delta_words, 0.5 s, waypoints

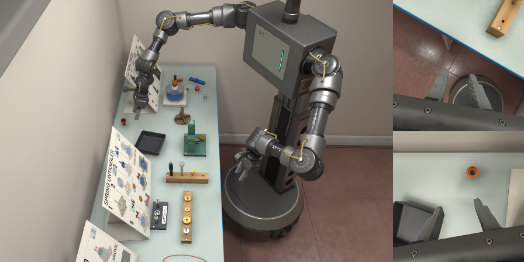R -316 1307 1436, -30 94 -17, -27 8 96, 56. L 205 1310 1033, -34 94 -10, -27 0 96, 36. Base. Camera 1404, 0 71 71, 100 -1 0

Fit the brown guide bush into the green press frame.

R left 64 down 21 away 22 tipaway 5 ccw 5 tipleft 2 open 3 L right 0
